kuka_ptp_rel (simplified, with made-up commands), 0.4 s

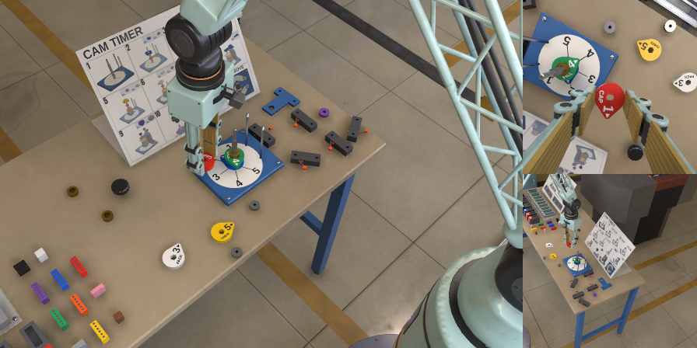R joints -13 36 119 2 25 -9, 670 150 941, 1 1 -100, -35 94 1, 47. Torso joints 155. Camera 85 585 1860, 41 -43 -80, -68 -73 5

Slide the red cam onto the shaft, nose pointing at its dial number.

PTP_REL {A1 5.63, A2 -4.13, A3 -0.29, A4 0.53, A5 4.05, A6 26.30}
GRIP(36.0)
